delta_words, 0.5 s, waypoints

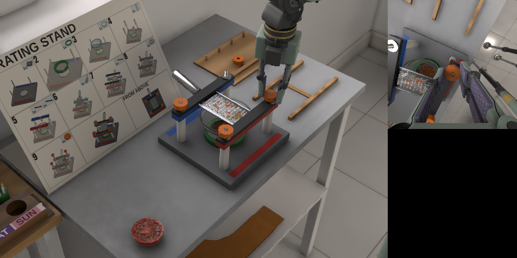R 174 739 915, 0 100 1, 95 0 -32, 29. Base. Camera 882, 0 68 73, 100 0 0

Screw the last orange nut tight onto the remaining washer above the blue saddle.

R up 3 near 1 tipaway 0 open 15 B500500500
